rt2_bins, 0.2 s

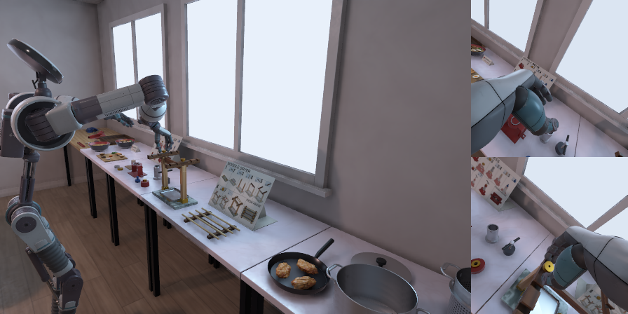R 696 54 1109, 1 0 -100, 98 22 1, 34, tips 21 31 153, 34 85 155, 9 85 155. L 616 431 1230, 58 -58 -58, -70 -71 0, 47, tips 21 -24 153, 30 -91 155, 6 -91 154. Base. Camera -161 -1717 1577, 62 74 -26, 77 -63 3

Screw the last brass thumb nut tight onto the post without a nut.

0 128 128 128 128 128 128 185 128 130 128 128 126 128 128 126 128 128 128 128 128 128 128 156 128 128 128 128 128 128 128 128 128 128 128 128
